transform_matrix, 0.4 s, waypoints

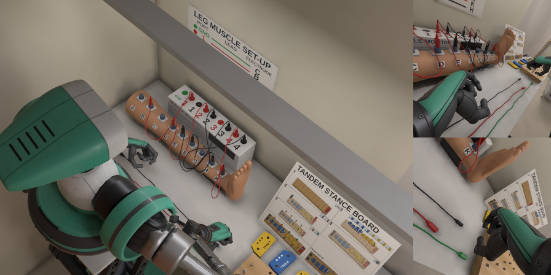R 272 -277 906, 1 -33 -94, 100 4 0, 12, tips 18 28 107, 17 66 108, 6 44 74, -10 40 66, -21 39 60. L 292 130 913, -28 -77 -57, -94 34 0, 11, tips 18 -28 107, 18 -66 108, 6 -43 74, -10 -40 66, -22 -39 60. Base. Camera -264 -632 2420, 44 38 -81, 71 -70 6
right matrix: -0.033 0.999 0.012 0.272 0.944 0.035 -0.329 -0.277 -0.329 0.001 -0.944 0.906; gripper: 0.012; thumb: 0.018 0.028 0.107; index: 0.017 0.066 0.108; middle: 0.006 0.044 0.074; ring: -0.010 0.040 0.066; little: -0.021 0.039 0.060
left matrix: -0.195 -0.941 -0.276 0.292 -0.539 0.338 -0.772 0.130 0.820 -0.002 -0.573 0.913; gripper: 0.011; thumb: 0.018 -0.028 0.107; index: 0.018 -0.066 0.108; middle: 0.006 -0.043 0.074; ring: -0.010 -0.040 0.066; little: -0.022 -0.039 0.060
base: 0.000 0.000 0.000

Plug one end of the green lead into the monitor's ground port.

right matrix: -0.008 1.000 0.005 0.226 0.931 0.009 -0.366 -0.333 -0.366 0.002 -0.931 0.848; thumb: 0.017 0.028 0.106; middle: 0.006 0.044 0.075; little: -0.021 0.039 0.059
left matrix: -0.195 -0.941 -0.276 0.292 -0.539 0.338 -0.771 0.130 0.819 -0.002 -0.573 0.913; index: 0.018 -0.066 0.107
